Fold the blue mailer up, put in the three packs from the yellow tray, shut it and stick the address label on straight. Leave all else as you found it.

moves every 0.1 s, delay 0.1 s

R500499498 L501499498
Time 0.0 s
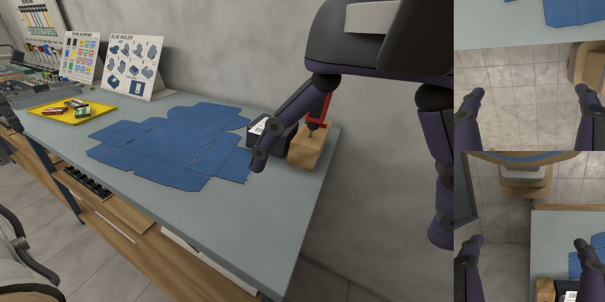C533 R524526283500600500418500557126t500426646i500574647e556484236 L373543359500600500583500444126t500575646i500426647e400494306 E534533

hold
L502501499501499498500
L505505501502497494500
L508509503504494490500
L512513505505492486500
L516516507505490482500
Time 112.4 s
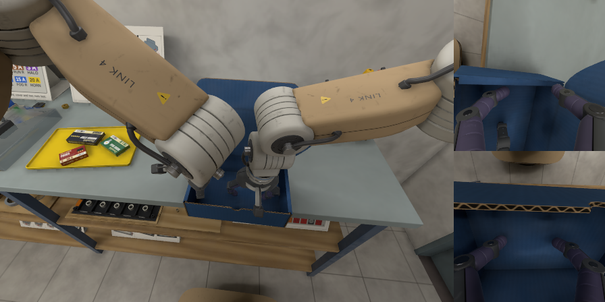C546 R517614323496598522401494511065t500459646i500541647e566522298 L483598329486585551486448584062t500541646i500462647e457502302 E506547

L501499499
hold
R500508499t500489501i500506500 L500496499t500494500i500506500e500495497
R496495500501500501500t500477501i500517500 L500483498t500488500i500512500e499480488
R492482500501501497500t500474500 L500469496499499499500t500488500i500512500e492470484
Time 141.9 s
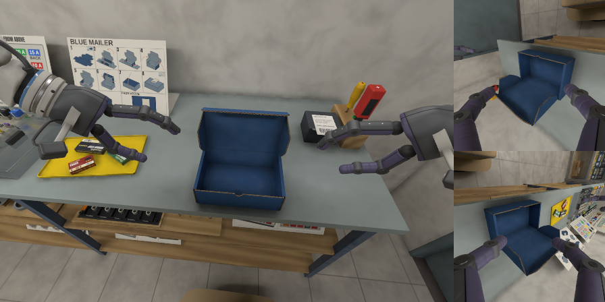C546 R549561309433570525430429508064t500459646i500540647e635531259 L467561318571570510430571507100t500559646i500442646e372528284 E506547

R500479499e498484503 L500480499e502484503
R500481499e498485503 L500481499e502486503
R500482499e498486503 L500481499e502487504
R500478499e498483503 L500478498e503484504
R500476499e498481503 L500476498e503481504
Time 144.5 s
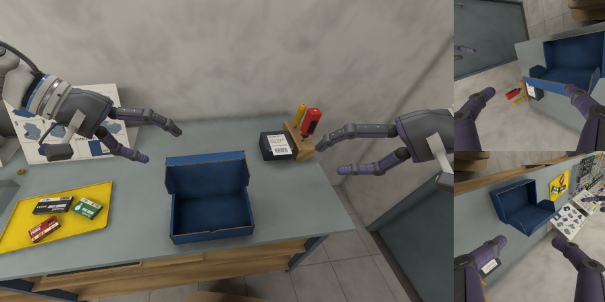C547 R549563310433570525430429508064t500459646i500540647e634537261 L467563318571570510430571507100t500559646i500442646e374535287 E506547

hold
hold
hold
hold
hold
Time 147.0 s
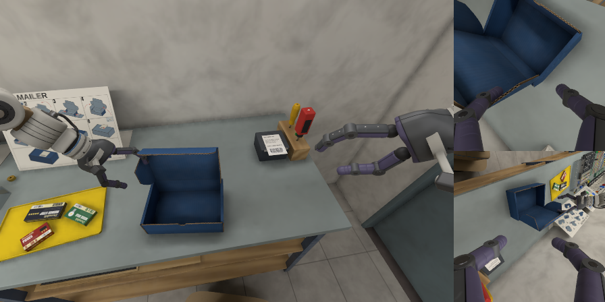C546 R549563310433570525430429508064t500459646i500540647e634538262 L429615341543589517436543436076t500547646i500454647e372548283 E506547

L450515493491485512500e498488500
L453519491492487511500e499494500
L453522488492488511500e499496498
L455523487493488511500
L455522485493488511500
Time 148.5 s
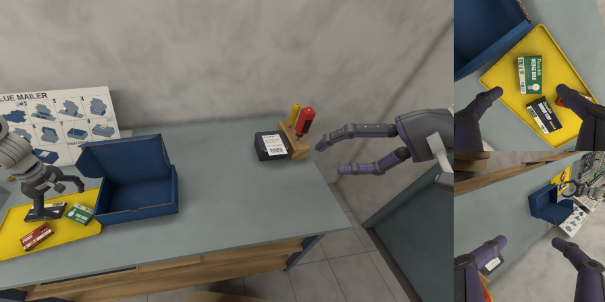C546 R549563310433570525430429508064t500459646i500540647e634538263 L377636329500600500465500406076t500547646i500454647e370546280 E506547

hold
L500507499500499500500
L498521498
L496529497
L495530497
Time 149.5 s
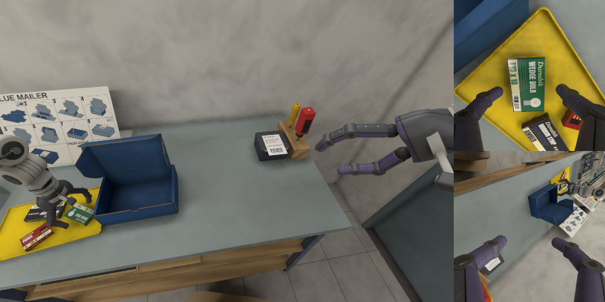C546 R549563310433570525429429508064t500459646i500540647e634538262 L375654328500600500466500406076t500547646i500454647e374554283 E506547

hold
hold
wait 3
L501498499
L502498500
hold
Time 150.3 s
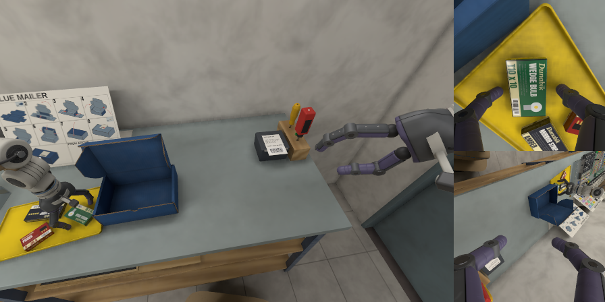C546 R549563310433570525430429508064t500459646i500540647e634538262 L375655328500600500466500406076t500547646i500454647e374555284 E506547

hold
Li500501500
L501498498t500489500i500512500
hold
Lt500489500i500512500
Lt500496500i500503500
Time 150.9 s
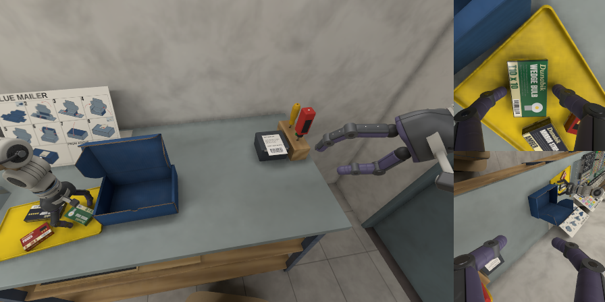C546 R549563310433570525430429508064t500459646i500540647e634538262 L376655329500600500466500406060t500539646i500462647e374555283 E506547

Lt500494499i500508499
Lt500495500i500505500
Lt500498500i500501500
Lt500494499i500509498
Lt500487497i500519495
Lt500483495i500526492
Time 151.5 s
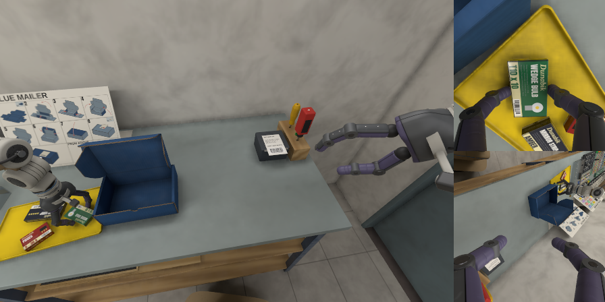C546 R549563310433570525430429508064t500459646i500540647e634538263 L376655328500600500466500406049t500533646i500467647e374555283 E506547

hold
Lt500482495i500525492
hold
hold
L500489499
L500479499500499500500
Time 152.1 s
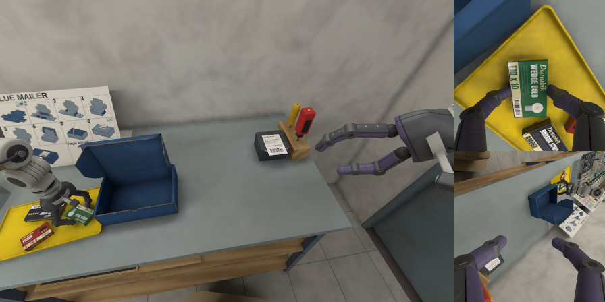C546 R549563310433570525430429508064t500459646i500540647e634538262 L376655328500600500466500406045t500531646i500469646e374555283 E506547

L501469499501498500500
L502464498501497500500
L503461496501494500500e491481493
L504463494501491500500e491482491
L506469490501487500500
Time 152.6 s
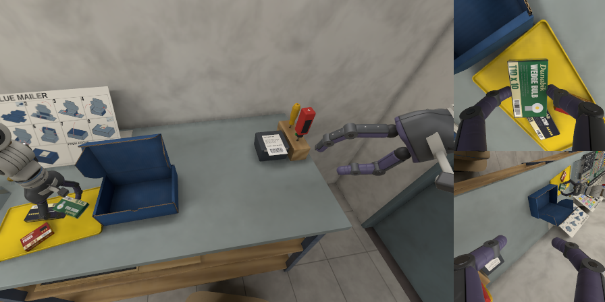C546 R549563310433570525430429508064t500459646i500540647e634538262 L376637328500600502474502403045t500531646i500469646e368546278 E506547

L508476487502483499500
L511481486503481499500
L515485487503481499500
L523489491502484500500
L532492496502487500500
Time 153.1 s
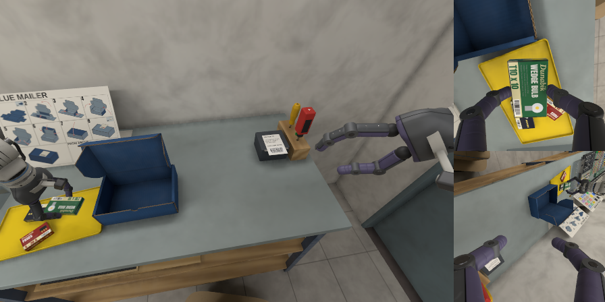C546 R549563310433570525430429508064t500459646i500540647e634537263 L382628323499600506502506400045t500531646i500469646e365542272 E506547

L542496502501491499500
L549498507501493499500e515503528
L553500511501494499500e521499536
L552501514501495500500e526495540
L546503519500497500500e530495540
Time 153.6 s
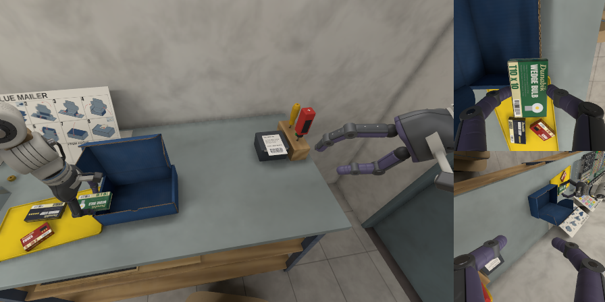C546 R549563310433570525430429508064t500459646i500540647e634538263 L407628326499600509517509402045t500531646i500469646e373543285 E506547

L540505524e534498539
L534509527e533502533
L529512527
L521518523
L514525517
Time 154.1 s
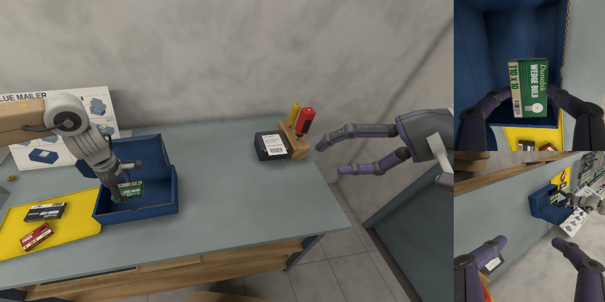C546 R549563310433570525430429508064t500459646i500540647e634538262 L423633339498600508518508402045t500531646i500469646e386543299 E506547

L506531510
L501534506
L499532503
L498527501
L499521500
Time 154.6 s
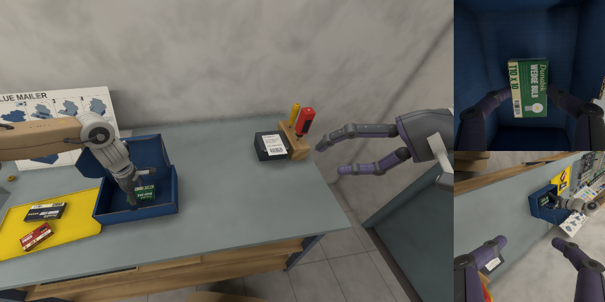C546 R549563310433570525430429508064t500459646i500540647e634537262 L425650344499600508518508402045t500531646i500469646e396553303 E506547

L499516499
L500508499
L499502499
hold
hold
Lt500491498i500513497
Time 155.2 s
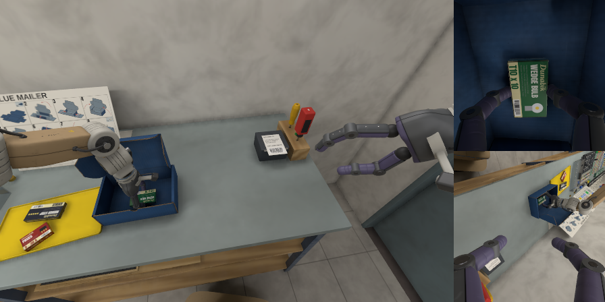C546 R549563310433570525430429508064t500459646i500540647e634538262 L425655344499600508518508402045t500531646i500469646e397556303 E506547

Lt500501500i500501500
Lt500502500i500498500
Lt500504500i500496500
Lt500510500i500490500
Lt500524500i500477500
Lt500530500i500469500
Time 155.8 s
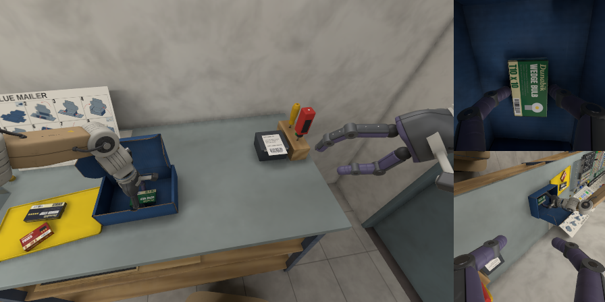C546 R549563310433570525430429508064t500459646i500540647e634537262 L425655344499600508518508402061t500540646i500461646e397556303 E506547

Lt500534499i500469500
Lt500522499
hold
Lt500509496i500494498
Lt500510496i500493498
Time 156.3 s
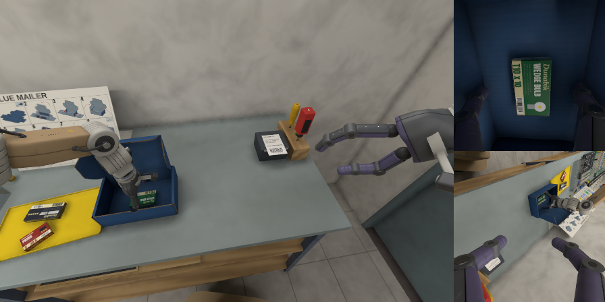C546 R549563310433570525430429508064t500459646i500540647e634538262 L425655344499600508518508402123t500572648i500432648e397556303 E506547

L500501498t500508496i500492497
Lt500508496i500490497
L500496498i500488496
L500487498i500487495
L500475499i500486494
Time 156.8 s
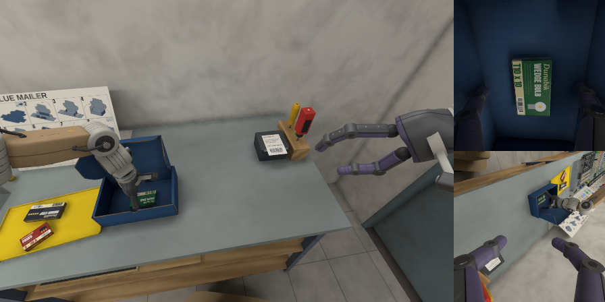C546 R549563310433570525430429508064t500459646i500540647e634537262 L425654344499600508518508402123t500572646i500432649e397556303 E506547

L500465498i500485493
L498460494t500507497i500483493
L494459490i500482492
L487461483500507501500t500507498i500482492
L478469475501518504500t500507497i500481491e475476485
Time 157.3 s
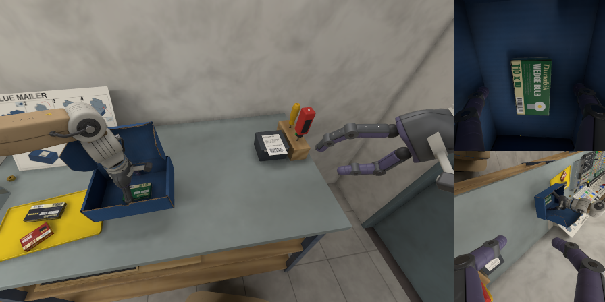C546 R549563310433570525430429508064t500459646i500540647e634537262 L424639342499600509518509402123t500571647i500431649e390548301 E506547

L469478469501526505500t500507497i500481491e470476478
L463485467501529505500i500481491
L457490471500530506500i500481490
L452494477501531506500t500510496
L449497484501532506500i500481490
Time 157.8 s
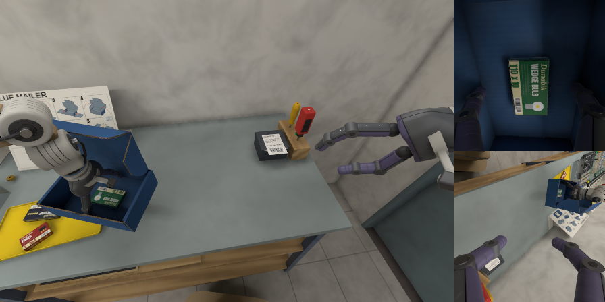C546 R549562310433570525430429508064t500459646i500540647e634537263 L408628329495599513475512404123t500569648i500428648e374538288 E506547

L447499487501532506500
L446500492502531506500i500481490
L447502496502529506500i500480490
L447505499502528506500
L448507503502526505500
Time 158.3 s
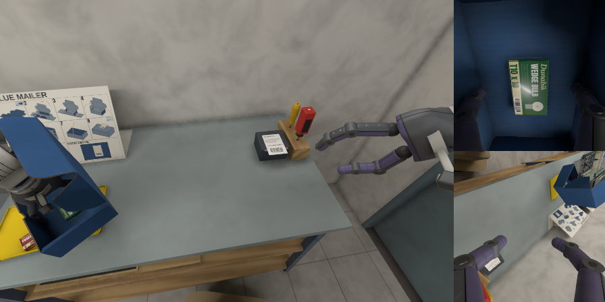C546 R549562310433570525430429508064t500459646i500540647e634537263 L379628324494598519424508435124t500568648i500427647e362538265 E506547

L450508505502525505500
L449508506502525505500i500480490
L450508506502525505500
L450508506502524505500
L461506505502519505500
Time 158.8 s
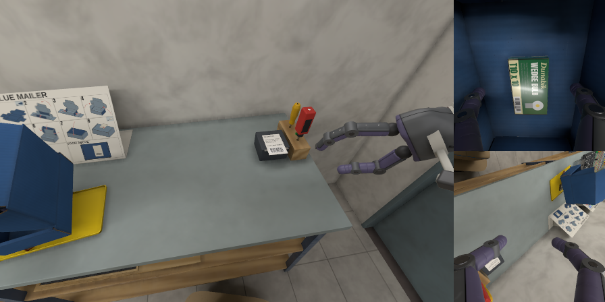C546 R549562310433570525429429508064t500459646i500540647e634537263 L352634327497597524403503474124t500568648i500427647e361539263 E506547

L480502502501510503500i500480489
hold
hold
hold
hold
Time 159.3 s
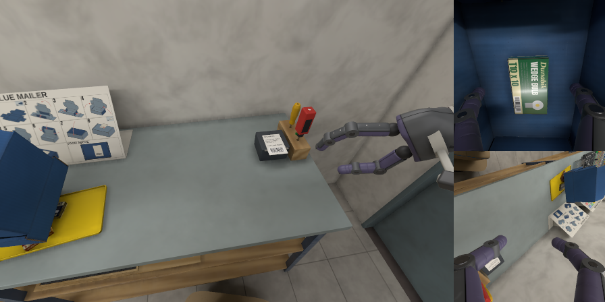C546 R549562310433570525430429508064t500459646i500540647e634537263 L344635329497597525401500487124t500567648i500427647e362540265 E506547

hold
L502499499i500479489
Lt500512496
hold
Lt500513495
hold
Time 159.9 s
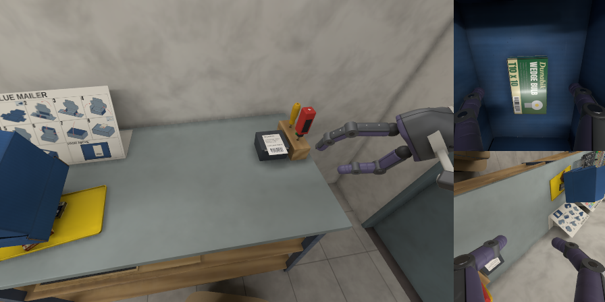C546 R549562310433570525429430508064t500459646i500540647e634537263 L345635329497597525401500487124t500566649i500426647e362540265 E506547

Lt500514494 E502500
Lt500515494 E518500
E547500
E583500
Li500479488 E612500
E627500
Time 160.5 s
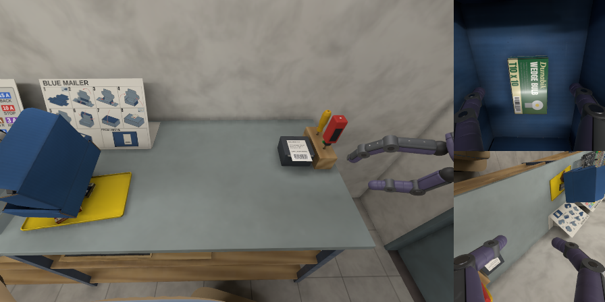C546 R564562299439570538432430522064t500459646i500540647e637537235 L367635358502597526400500507124t500567648i500427647e371540292 E518547

E623500
E602500
E567500
hold
hold
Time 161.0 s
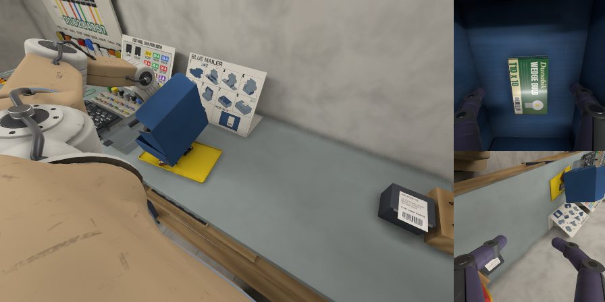C546 R589562256468570564454430554064t500459646i500540647e618537163 L452635409515597521419500558124t500567648i500427647e421540351 E549547

Li500478488
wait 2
Lt500515494
E499500
E484500
E456500
E426500
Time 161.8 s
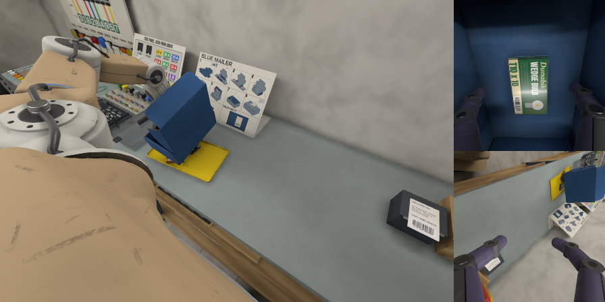C546 R589562257467570564453430553064t500459646i500540647e619537165 L450635409515597521418500557124t500567648i500427647e420540350 E548547

Li500477488 E409500
E415500
E442500
Li500477486
hold
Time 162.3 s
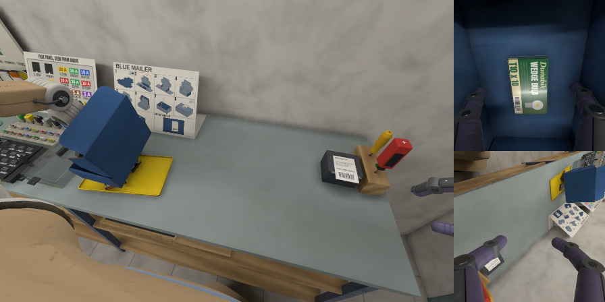C546 R573562288446570546437430532064t500459646i500540647e636537214 L388635377506597525402500522123t500567648i500427648e382540311 E526547

hold
Li500476486
hold
hold
L514496495496497500500
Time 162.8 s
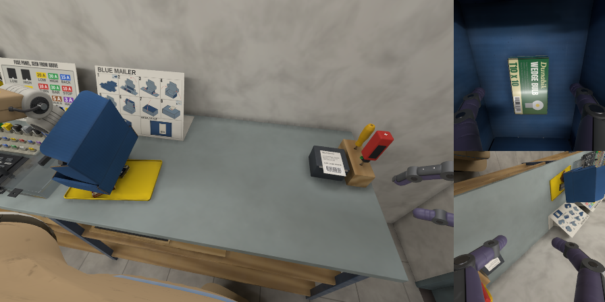C546 R572562290445570545436430530064t500459646i500540647e637537218 L384635374505597525402500520124t500568648i500427646e380540308 E525547

L528494490492494499500
L537492488490493499500i500476487e513496516
L536493488490493499500e515495518
L537494487491491499500e515497518
L538496485492489499500
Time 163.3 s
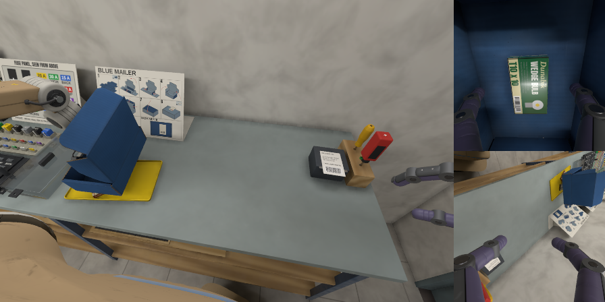C546 R572563290444570545436429530064t500459646i500540647e636538217 L398634369504599512400503509124t500567648i500427647e385539314 E525547

L539497483494487499500
L541499481497485499500i500476486
L543499480498483499500
L543500481499483499500i500475486
L544500481499483499500
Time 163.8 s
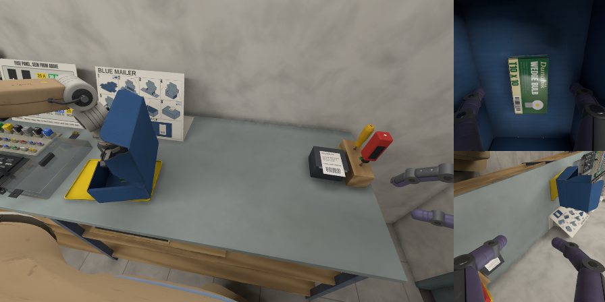C546 R572563290445570545436430530064t500459646i500540647e636538217 L417634362503600506401504486124t500567648i500427646e388540317 E525547

L544500480499482499500
L543500480499482499500
L542500480499483499500
L542500481499483498500e524505516
L542500481498483499500e527504517
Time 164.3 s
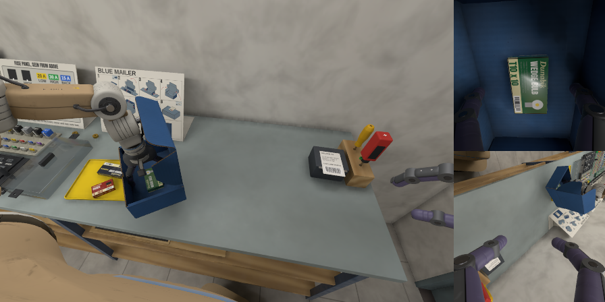C546 R572563290445570545436430530064t500459646i500540647e636538217 L441635351502600506412505454124t500567648i500426647e398543325 E525547

L544500482499483499500e532505518
L544501483499484499500e536507517
L545501483499485499500i500475485e539506516
L546502484500486500500e544501516
L545502484500487500500e547503513
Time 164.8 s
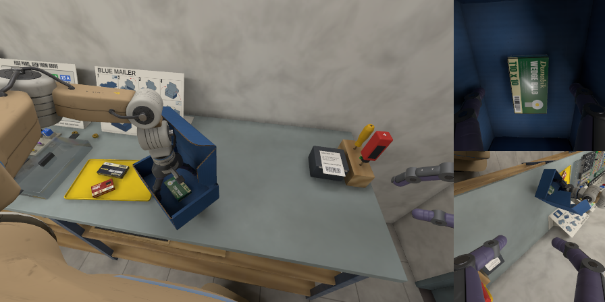C546 R572563290445570545436429530064t500459646i500540647e636538217 L463636343502600505428505430124t500567648i500426647e416545333 E525547

L547502485500488500500e550500511
L546502485500488499500e550500507
L546502485500488499500e551502503
L546501485500487499500e550506499
L547502485500487500500e549506496
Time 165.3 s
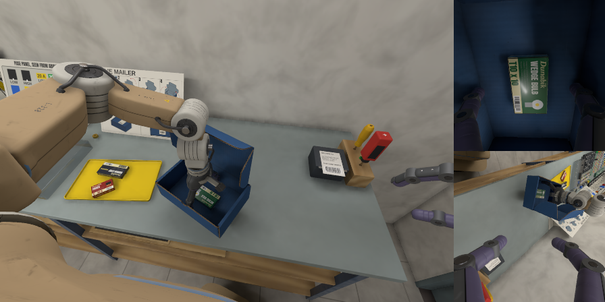C546 R571563290444570545436429530064t500459646i500540647e636538217 L484639336501600505444504417124t500567648i500426647e436546336 E525547

L545502485501488500500
L546503485501488500500
L544503486500488499500
L541505487500489499500
L535508489501492499500
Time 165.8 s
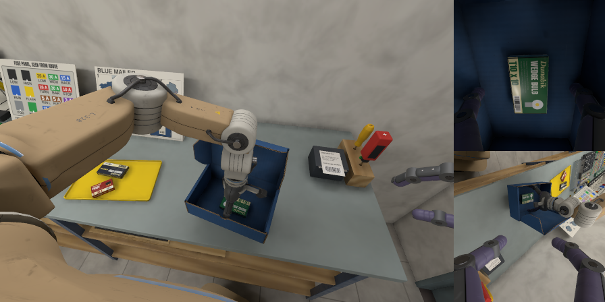C546 R571563290444570545436429530064t500459646i500540647e636537217 L508640329499600505464504407124t500567648i500426647e461550332 E525547

L531511492501496499500t500516494i500474485
L526513494501498499500
L522516495
L516515496501499499500
L512515497t500517493i500475485
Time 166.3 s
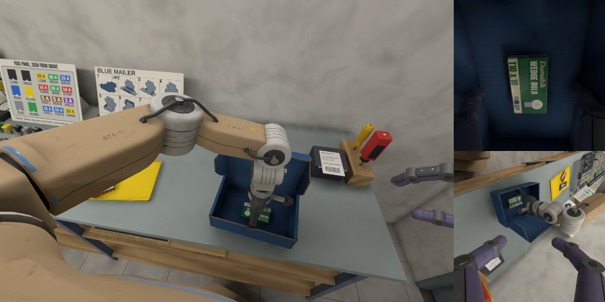C546 R571563290444570545436429530064t500459646i500540647e635537218 L525648325499600505472504404124t500566648i500426647e479556320 E525547

L507513499
L502511499
L500509499t500517492
L499508499t500517492e503510493
L498504499t500517493e501508495
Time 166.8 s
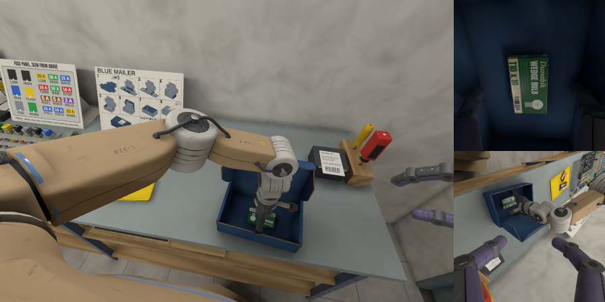C546 R571563290444570545436429530064t500459646i500540647e635537218 L528655324499600505473505404124t500567648i500426647e482559317 E525547

hold
hold
Lt500516494
R498500500t500494500i500506500 Lt500507497i500492494
R495504501500498498500t500482500i500518500 Lt500493499i500508499
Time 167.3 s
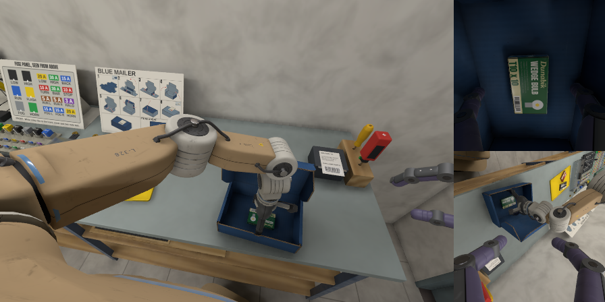C546 R571564290444570545436429530066t500458646i500541647e635538218 L529655325500600505473505404124t500568647i500427646e482561316 E525547

R492510502500496495500e499494508 Lt500492499i500512500
R490512502500496494500e499492509 Lt500490499i500515501
R491513502500496494500e499492509 Lt500491500i500515501
R491513502500496495500 L498500499501499500500t500492500i500514500
R491513503500496494500 Lt500493501i500513501
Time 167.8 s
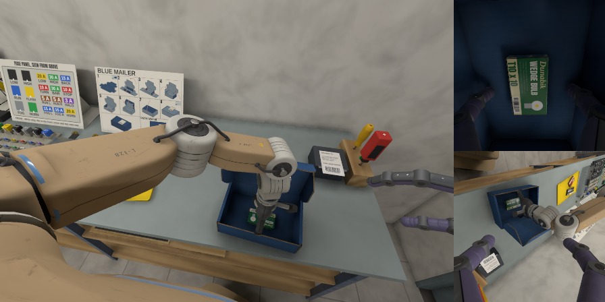C546 R568570292448575541428435525100t500442646i500558647e635535222 L528656324499600504473504404096t500559646i500446646e482561316 E525547

R491514503499496494500e497498516 Lt500493500i500513500
R491513503499495494500e496493514 L498498501501501499500t500492500i500506500
R492513503500495494500 L497492501502503497500t500490500i500505500
R491513503500496494500 L495483502503505494500t500490500i500503500
R490514502500496494500 L492474500503508490500t500491500
